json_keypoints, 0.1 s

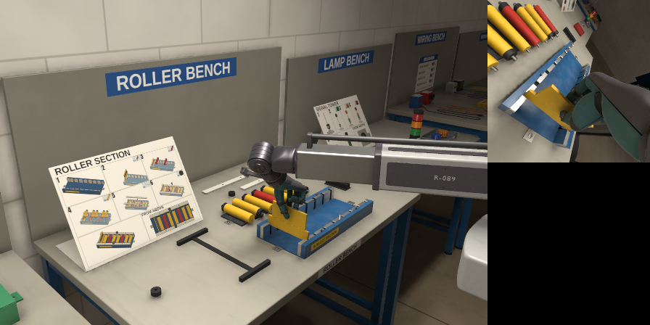R 611 186 101, -19 0 -98, 4 -100 -1, 7, tips 15 34 122, 24 56 122, 7 56 123, -8 28 64, -17 31 57. Base. Camera -115 1110 704, 66 -66 -35, -70 -71 1
{"arm": {"points": [634.0, 186.0, 218.7, 610.9, 199.2, 100.9, 612.0, 172.2, 100.8], "thumb": [15.0, 34.1, 121.8], "index": [24.0, 56.1, 121.5], "middle": [6.7, 56.2, 123.1], "ring": [-7.7, 28.4, 64.2], "little": [-16.9, 30.8, 56.8]}, "base": [0.0, 0.0, 0.000]}

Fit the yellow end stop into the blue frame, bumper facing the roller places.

{"arm": {"points": [633.8, 186.0, 218.0, 610.9, 195.7, 100.2, 611.7, 175.7, 100.0], "thumb": [16.2, 50.5, 115.1], "index": [23.4, 51.0, 120.5], "middle": [5.9, 48.3, 119.3], "ring": [-7.9, 28.5, 62.4], "little": [-16.3, 31.0, 57.8]}, "base": [0.0, -0.3, 0.000]}
